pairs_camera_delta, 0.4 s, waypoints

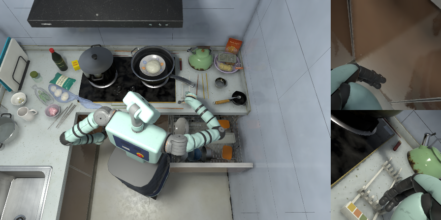R 164 -79 1703, -1 46 89, 5 -89 46, 30, tips 13 18 104, 18 61 105, 3 61 105. L -442 167 1855, 72 -17 68, 69 5 -72, 81, tips 13 10 103, 18 -89 104, 3 -89 105. Base. Camera 2390, 0 -42 -91

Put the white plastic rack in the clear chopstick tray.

R: position x=-2 y=+15 z=+53 rotation rx=+0.6 ry=-0.2 rz=+0.0 grip=-1 thumb thumb_x=+0 thumb_y=+0 thumb_z=+0 index index_x=+0 index_y=+1 index_z=+0 | L: position x=+0 y=+0 z=+0 rotation rx=+0.1 ry=+0.0 rz=+0.0 | base forward=+0 left=+0 turn_left=+0.0
